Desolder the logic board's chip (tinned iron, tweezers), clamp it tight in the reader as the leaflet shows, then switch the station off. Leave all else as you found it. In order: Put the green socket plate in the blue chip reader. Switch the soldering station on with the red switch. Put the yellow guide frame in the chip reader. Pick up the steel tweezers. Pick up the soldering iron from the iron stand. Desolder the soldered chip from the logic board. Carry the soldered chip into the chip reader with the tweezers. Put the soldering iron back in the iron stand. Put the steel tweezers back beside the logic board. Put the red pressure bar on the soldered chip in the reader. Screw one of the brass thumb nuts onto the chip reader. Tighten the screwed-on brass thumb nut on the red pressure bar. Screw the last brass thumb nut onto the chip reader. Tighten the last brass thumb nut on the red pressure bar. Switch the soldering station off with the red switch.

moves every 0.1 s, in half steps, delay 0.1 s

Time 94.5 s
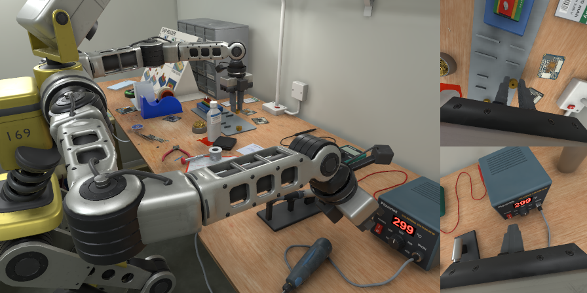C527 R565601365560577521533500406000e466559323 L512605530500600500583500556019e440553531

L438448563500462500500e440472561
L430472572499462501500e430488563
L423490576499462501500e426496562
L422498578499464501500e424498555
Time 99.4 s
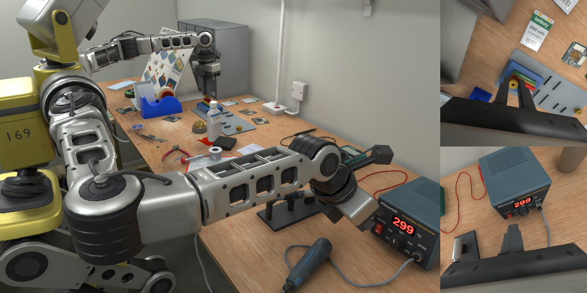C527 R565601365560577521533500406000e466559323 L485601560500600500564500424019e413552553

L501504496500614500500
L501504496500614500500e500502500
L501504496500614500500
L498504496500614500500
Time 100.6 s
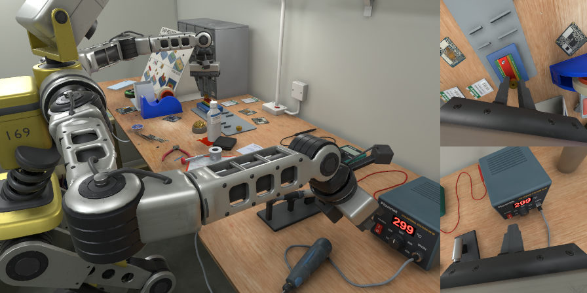C527 R565600365560577521533500406000e466558323 L484601558500600500403500524019e412552554

L497504503500612500500
L499504504500604500500
L500504503500568500500
L501504501500526500510
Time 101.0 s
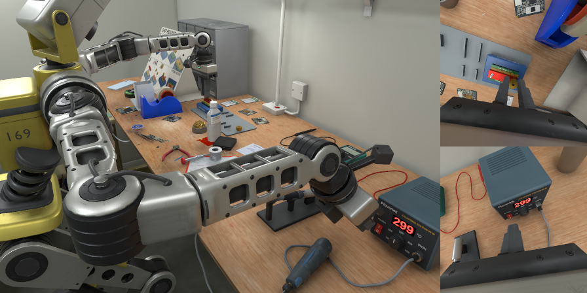C527 R565600365560577521533500406000e466559323 L483601559500600500451500587019e411553554

hold
hold
hold
L499500499500492500500
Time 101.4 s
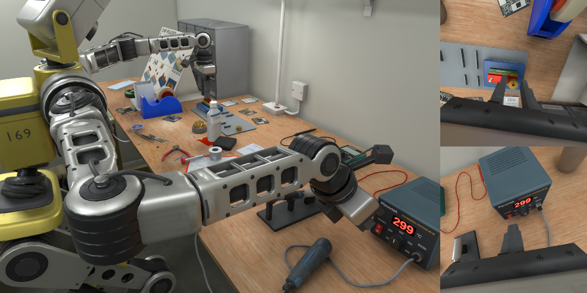C527 R565601365560577521533500406000e466559323 L483602559500600500461500592029e412553554

L500500497500454500500
L501500499500412500500e501494499
L503500497500392500500
L504498496500388500500
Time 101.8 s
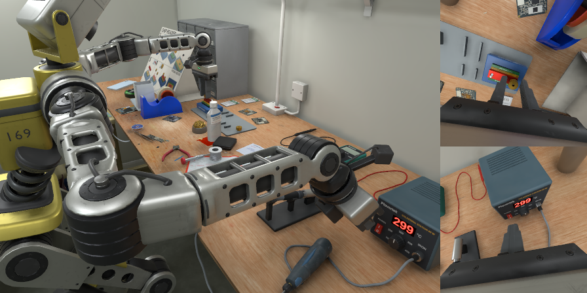C527 R565601365560577521533500406000e466559323 L483602559500600500433500574029e412553554

L506500497500388500500e506494497
L506500500500388500500
L504500501500388500500
L504500501500386500500
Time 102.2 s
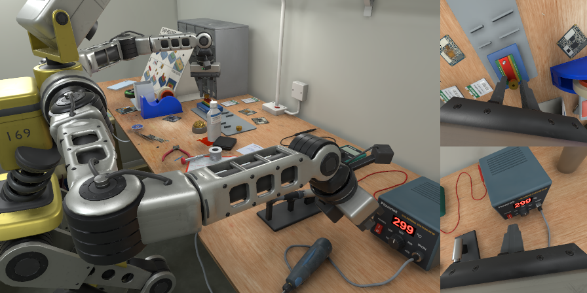C527 R565600365560577521533500406000e466559323 L484602558500600500400500500029e413552554

L503500503500386500500
L503500503500388500500e501496499
L503500503500388500500
L503500503500388500500
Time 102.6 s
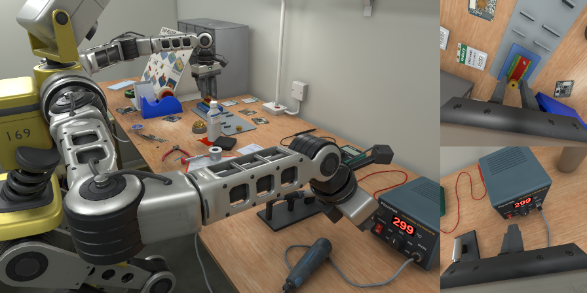C527 R565600365560577521533500406000e466559323 L485602559500600500433500426029e413552553

L502502504500388500500e499498499
L500500506500388500500
L499498504500388500500
L499500504500388500500e497494500
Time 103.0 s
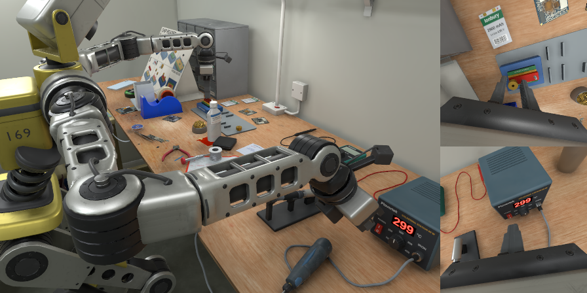C527 R565601365560577521533500406000e466559323 L485602559500600500511500401029e414552553

L497500503500388500500
L497500503500388500500
L496500502500388500500
L494500503500388500500
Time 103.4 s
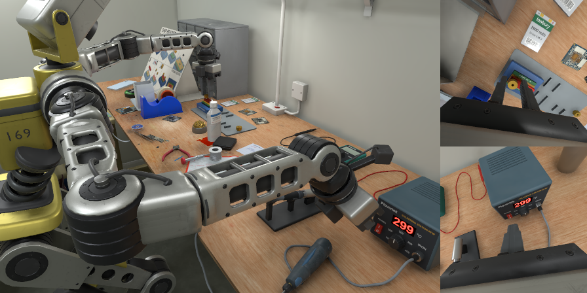C527 R565601365560577521533500406000e466559323 L485602560500600500581500441029e414551553

L496500502500388500500e496492502
L496502502500388500500
L496500499500388500500
L496500499500388500500
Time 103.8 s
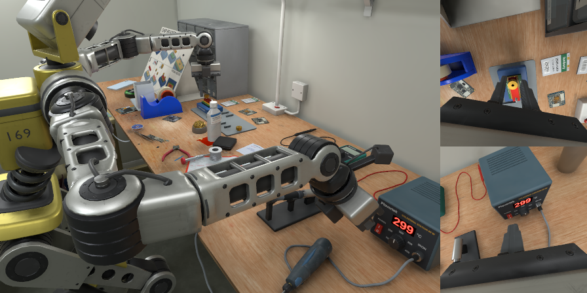C527 R565601365560577521533500406000e466559323 L484602560500600500598500521029e413551554

L497500497500388500500
L497500497500396500500e493494502
L497500497500434500500
L499498499500476500500
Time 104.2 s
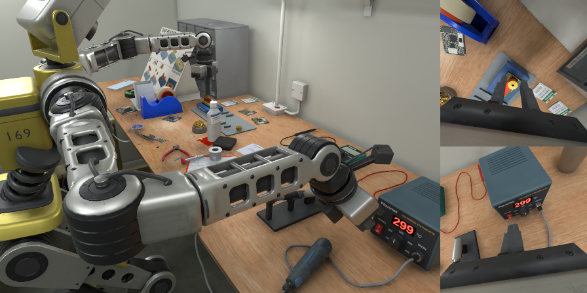C527 R565600365560577521533500406000e466559323 L483602560500600500552500585029e412551554

L501500499500496500500
hold
hold
L500500500500500500484
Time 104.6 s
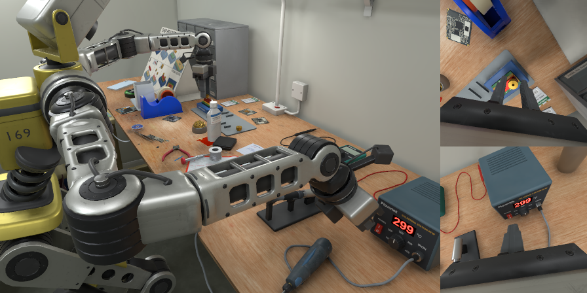C527 R565601365560577521533500406000e466559323 L483602560500600500542500591029e411550554

hold
hold
hold
L500500500500500500493
L500500500500500500504
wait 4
L500500503500546500500
L502500504500594500500
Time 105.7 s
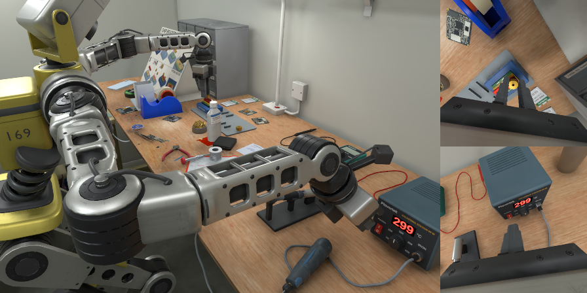C527 R565601365560577521533500406000e466559323 L483602560500600500542500591019e411550554

L503500503500612500500
L504500504500612500500e506498497
L506500503500612500500
L504500501501612499500
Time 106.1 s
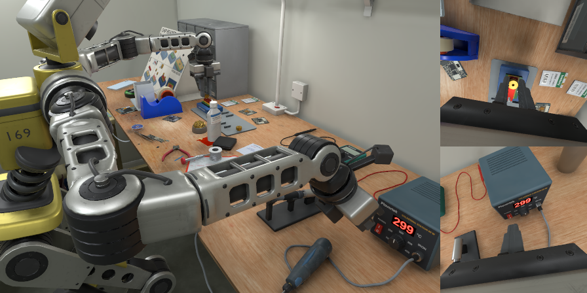C527 R565600365560577521533500406000e466559323 L484602560500600500593500537019e412551554

L506500500501612499500
L504500498500612500500e506496497
L504500498500612500500
L504500498500612500500
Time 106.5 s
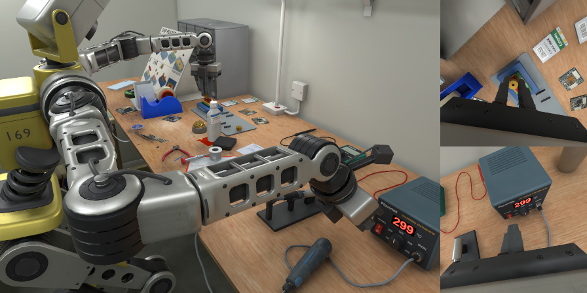C527 R565601365560577521533500406000e466559323 L485602560500600500590500456019e413551554

L504500496500612500500
L504500496500612500500e504498498
L503500494500614500500
L500500494500614500500
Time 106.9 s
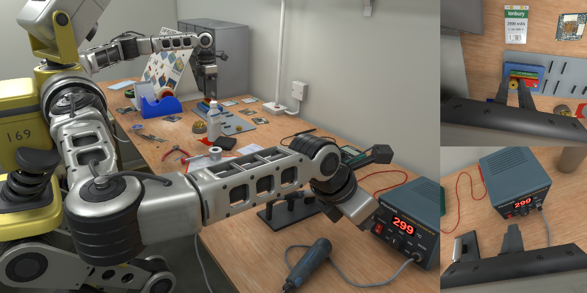C527 R565600365560577521533500406000e466559323 L485602560500600500527500404019e414552553

L500500494500612500500
L498500493500612500500e499500501
L497500494500612500500
L497500494500612500500
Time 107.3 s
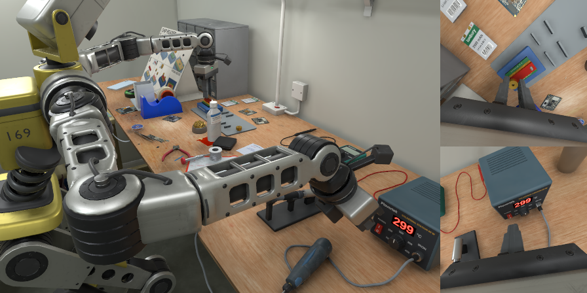C527 R565600365560577521533500406000e466559323 L485602559500600500447500415019e413552553

L497500494499612501500e497496500
L496500496499612501500
L496500496500612500500
L494500497499614499500
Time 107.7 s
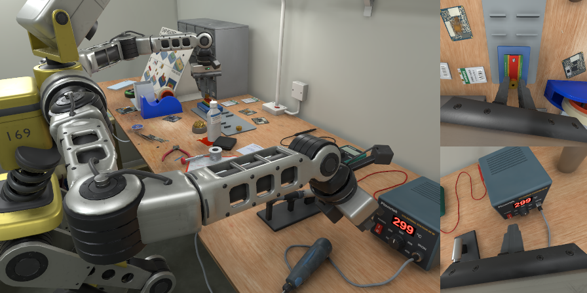C527 R565601365560577521533500406000e466559323 L485602558500600500401500483019e413552554

L496500499497614500500
L494500500499612501500e496500502
L494500500500612500500
L496500502500606500500
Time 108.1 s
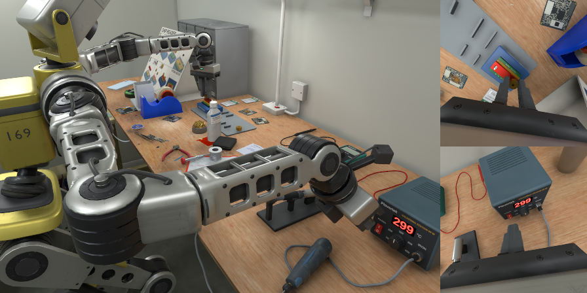C527 R565600365560577521533500406000e466559323 L484602559500600500421500562019e412553554

L497500500500566500500
L499500499500524500510
hold
hold
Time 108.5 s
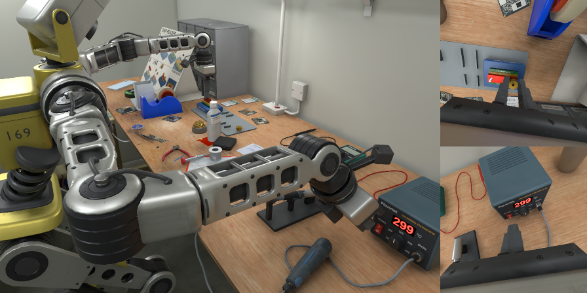C527 R565601365560577521533500406000e466559323 L483602559500600500462500592029e411553555

hold
L500500500500492500500
L501500499500452500500e501490499
L503500497500412500500
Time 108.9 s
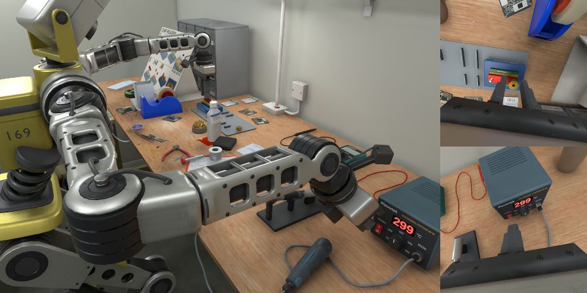C527 R565601365560577521533500406000e466559323 L483602559500600500456500590029e411553555

L503500497500392500500
L504500498500388500500
L504500498500388500500
L504500498500388500500e504496498
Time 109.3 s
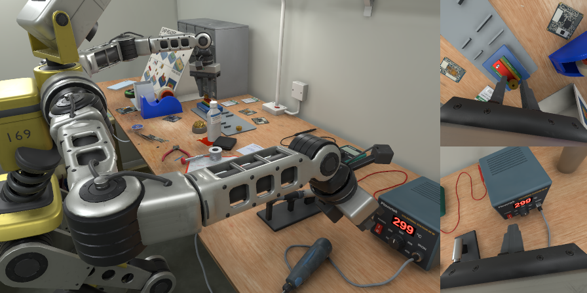C527 R565600365560577521533500406000e466560323 L484602558500600500405500531029e412553554

L504500501499388501500
L504500501499388501500
L504502501500388500500e503494497
L503500503500388500500
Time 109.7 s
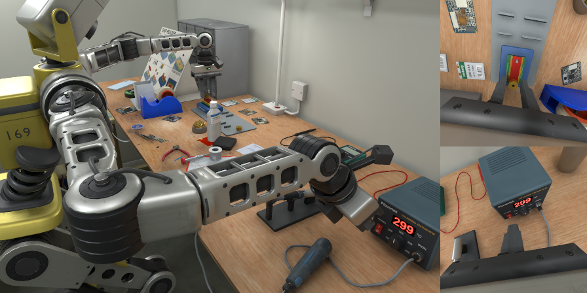C527 R565601365560577521533500406000e466558323 L485602558500600500413500450029e413553554

L503498503500388500500
L503500503500388500500
L502502504500386500500
L500500506500386500500e500496500
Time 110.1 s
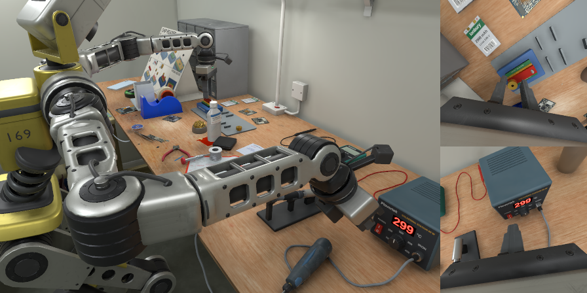C527 R565600365560577521533500406000e466559323 L486602559500600500479500402029e414552553

L499500504500388500500
L499498504500388500500
L497500506500388500500e496500502
L496500504500388500500
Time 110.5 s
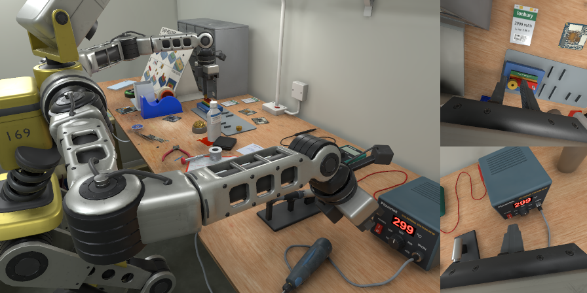C527 R565601365560577521533500406000e466559323 L485602560500600500559500419029e414552553

L496500502500388500500e496494502
L496500502500388500500
L496498502500388500500
L494502500500388500500
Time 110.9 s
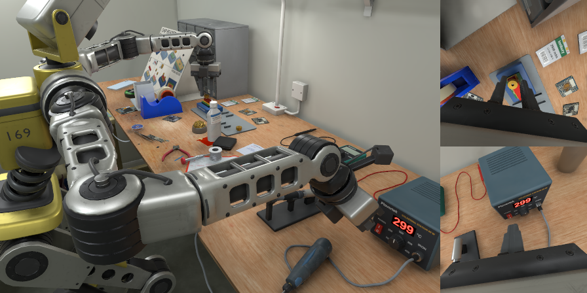C527 R565601365560577521533500406000e466559323 L484602560500600500599500489029e413551554

L496502499500388500500e496494502
L497500497500388500500
L497498497500388500500
L497500497500396500500
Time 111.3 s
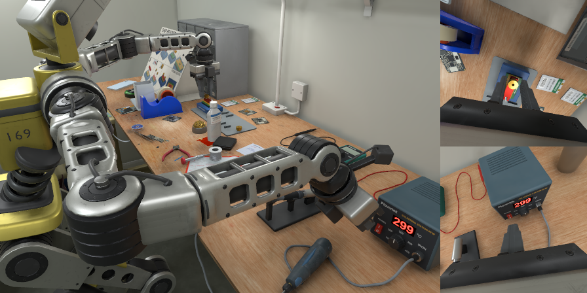C527 R565601365560577521533500406000e466559323 L484602560500600500574500567029e412551554

L497500497500434500500
L499500499500476500500
hold
hold
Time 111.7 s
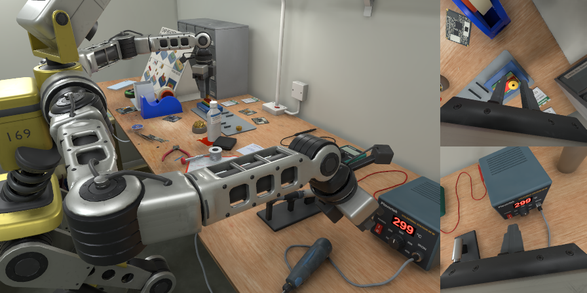C527 R565600365560577521533500406000e466559323 L483602560500600500543500591029e411551554

L500500500500500500484
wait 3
L501500499500500500493
L501500499500500500504
hold
hold
